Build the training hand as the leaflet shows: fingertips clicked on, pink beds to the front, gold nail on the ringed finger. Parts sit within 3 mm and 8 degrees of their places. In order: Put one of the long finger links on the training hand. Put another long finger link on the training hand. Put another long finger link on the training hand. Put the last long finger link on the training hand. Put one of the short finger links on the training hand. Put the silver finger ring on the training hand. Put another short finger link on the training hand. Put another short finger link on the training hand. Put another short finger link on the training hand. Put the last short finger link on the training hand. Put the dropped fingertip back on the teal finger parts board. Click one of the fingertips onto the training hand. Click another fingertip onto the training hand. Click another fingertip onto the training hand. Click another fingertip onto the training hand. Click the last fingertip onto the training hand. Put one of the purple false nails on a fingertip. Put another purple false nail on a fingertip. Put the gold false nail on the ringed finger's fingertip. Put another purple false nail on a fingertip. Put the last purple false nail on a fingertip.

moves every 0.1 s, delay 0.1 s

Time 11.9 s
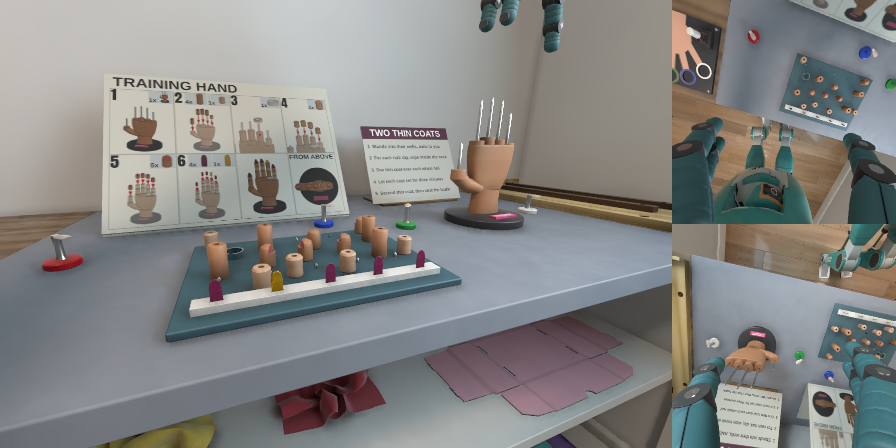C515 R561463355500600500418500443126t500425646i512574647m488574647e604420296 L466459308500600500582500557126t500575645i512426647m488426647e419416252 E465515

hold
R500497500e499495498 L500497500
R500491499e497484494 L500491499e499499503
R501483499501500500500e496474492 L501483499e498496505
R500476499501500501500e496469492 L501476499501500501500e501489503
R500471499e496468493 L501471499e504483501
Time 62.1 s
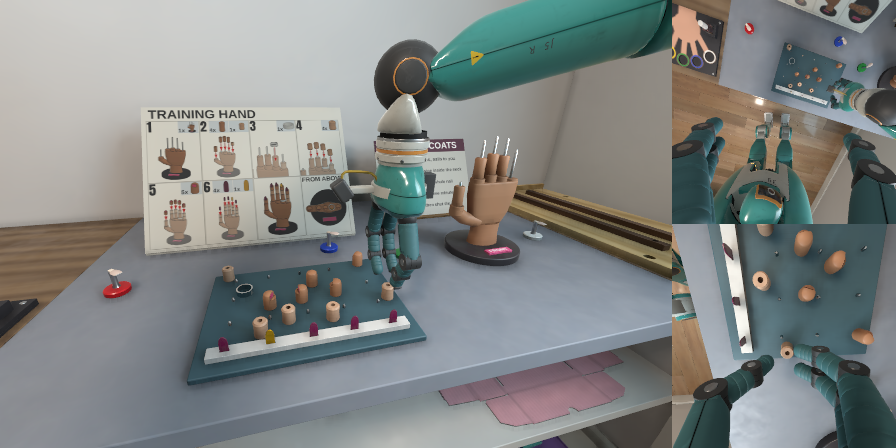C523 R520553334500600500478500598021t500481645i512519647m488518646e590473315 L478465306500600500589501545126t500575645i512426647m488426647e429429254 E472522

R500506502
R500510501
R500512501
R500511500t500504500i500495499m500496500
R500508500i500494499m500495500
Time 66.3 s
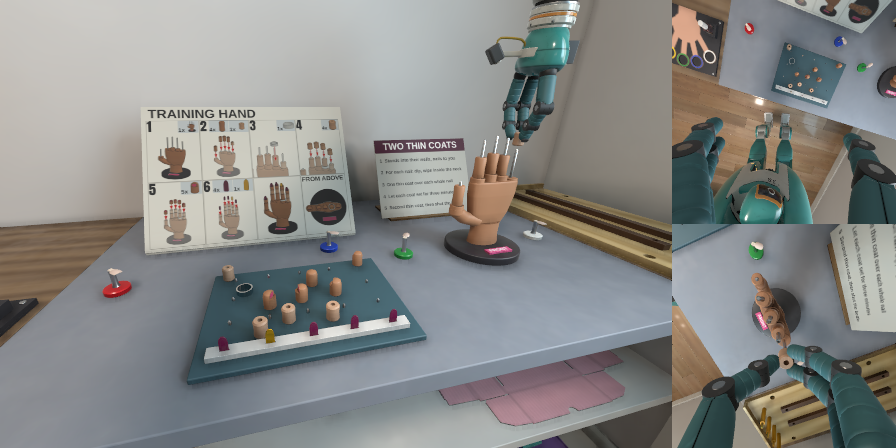C523 R582511378500600504510496599006t500487645i512511646m488510646e606456305 L478465306500600500589501545126t500575645i512426647m488426647e429429254 E472522

R500510500
R500513500
R500516500
R500518500
R500519500
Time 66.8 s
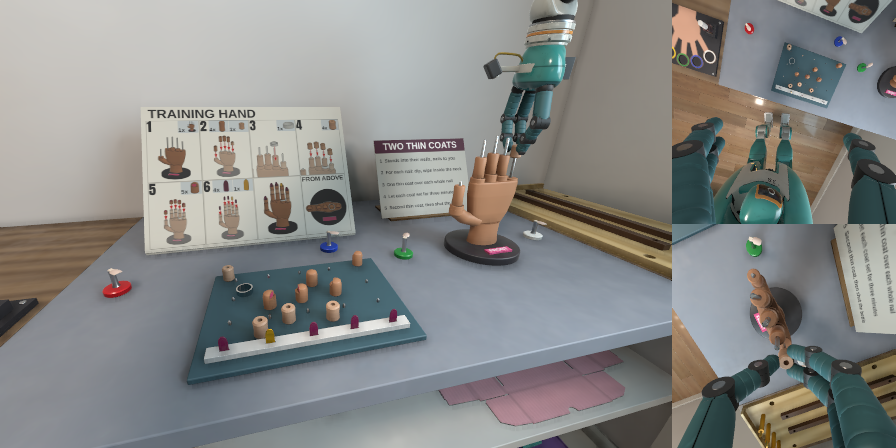C523 R582517379500600504510496599006t500487645i512511646m488510646e607457305 L478465306500600500589501545126t500575645i512426647m488426647e429429254 E472522

R500518500
R500513500
R500508501
hold
hold
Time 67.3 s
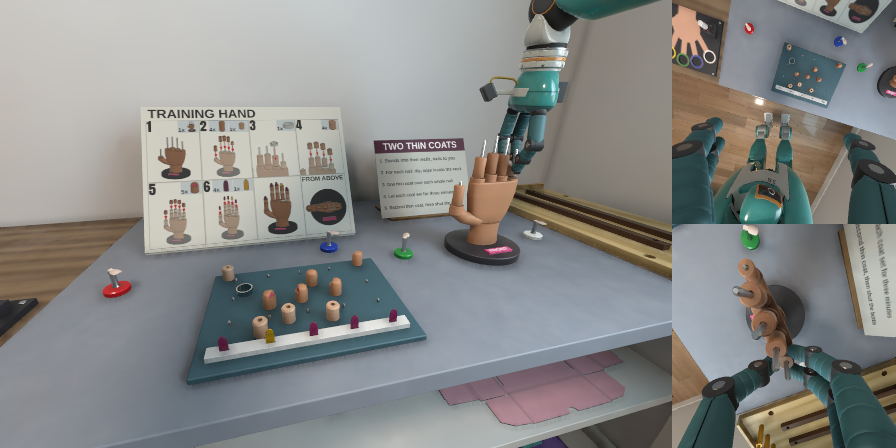C523 R582525379500600504510496599006t500487645i512511646m488510646e607460305 L478465306500600500589501545126t500575645i512426647m488426647e429429254 E472522

hold
Rt500506498i500494498m500498499
Rt500492503i500510503m500514504
Rt500469508i500537506m500529506
Rt500453505i500547504m500554503
Rt500452498i500542499m500542499
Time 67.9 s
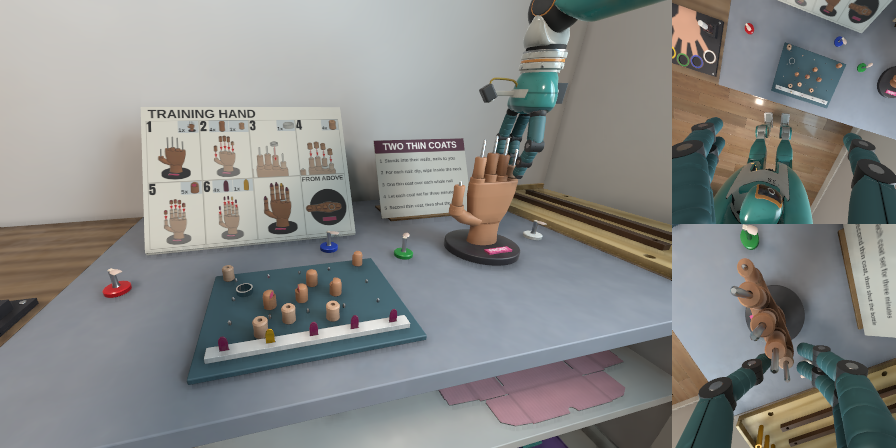C523 R582525379500600504510496599044t500469651i512532652m488529652e607460305 L478465306500600500589501545126t500575645i512426647m488426647e429429254 E472522

Rt500467494i500526496m500526497
Rt500481494i500520495m500519495
Rt500491497i500513496m500513496
Rt500495498
Rt500503499i500499499m500499499
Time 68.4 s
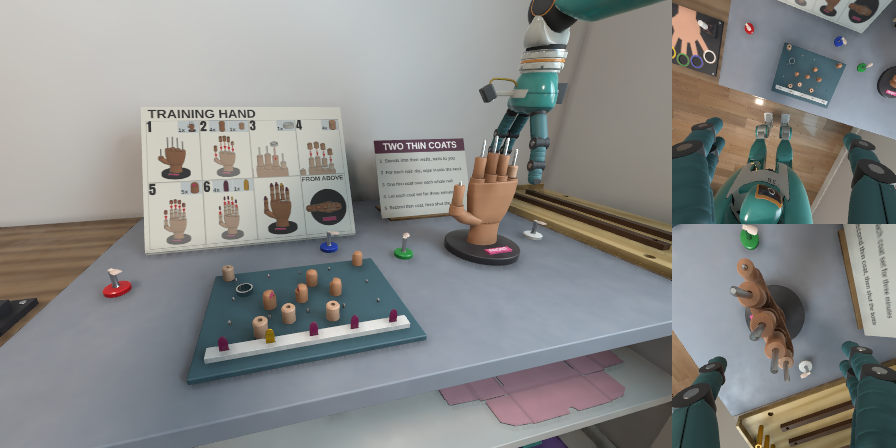C523 R582525379500600504510496599126t500426646i512572647m488572647e607460306 L478465306500600500589501545126t500575645i512426647m488426647e429429254 E472522

R500498500t500511500i500489500m500489500
R499494499t500512500i500489500m500489500
R495483498500502500500t500511499i500490499m500490499
R490473496499503500500t500507499i500490499m500490499
R480465493499506500500t500505500i500489500m500489500
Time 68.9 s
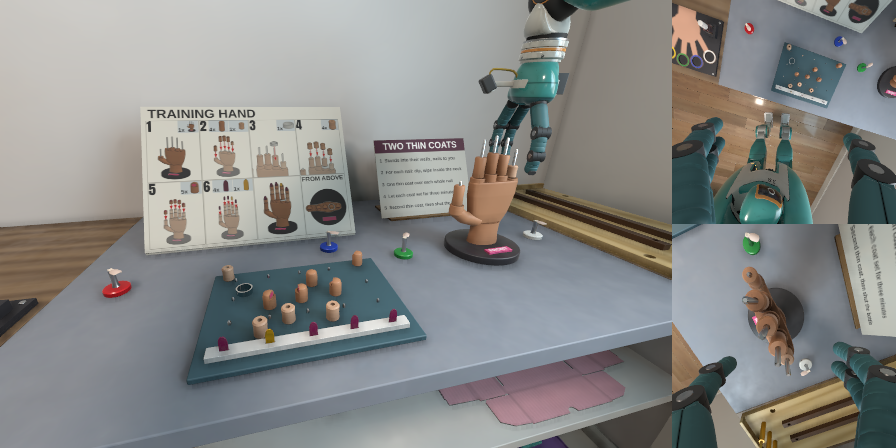C523 R581520378500600504512496599103t500440646i512560647m488560647e607459305 L478465306499600500589501545126t500575645i512426647m488426647e429429254 E472522

R470461489500508500500t500505500i500488500m500488500
R462464486500510500500t500506500i500488498m500488498
R459471485499512500500t500507500i500488494m500488494
R458483486499512500500t500508500i500487488m500487488e485494509
R457492486499512500500t500509498i500488486m500488486e485495508
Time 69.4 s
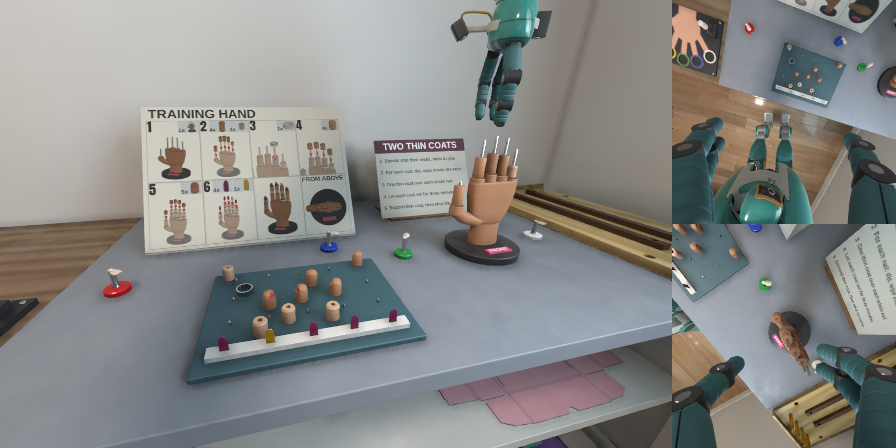C523 R563502372500600504529496596075t500448646i512541643m488540643e603454307 L478465306499600500589501545126t500575645i512426647m488426647e429429254 E472522

R457498485499512500500t500509495i500489490m500490490
R457500484499512500500t500509491i500490495m500490495
R457500485499512501500t500510488i500491499m500491499
R458500485499512501500t500511489i500495500m500494500
R458500485499512500500t500509493i500496500m500496500
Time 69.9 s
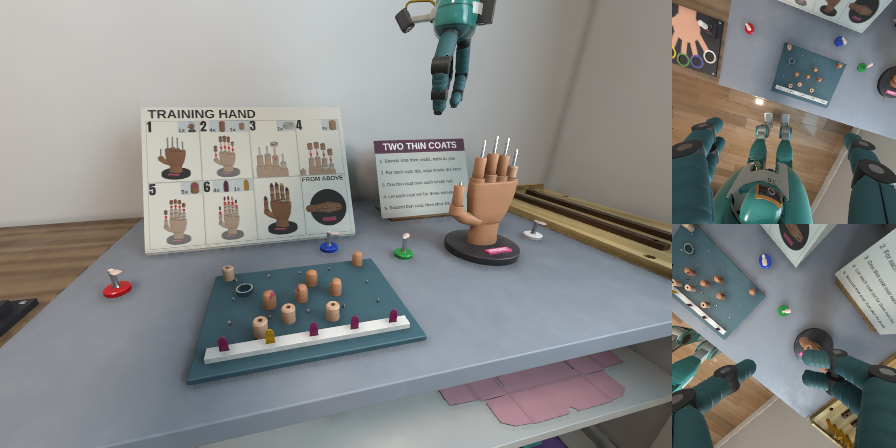C523 R539501364501600502550497587043t500464635i512524631m488524631e594453312 L478465306499600500589501545126t500575645i512426647m488426647e429429254 E472522

R457500485499512500500t500507497
R457503485499512501500t500506499
R458507485500512501500t500505500
R458516485500512500500t500505500e473504508
R457527485499512500500t500503500
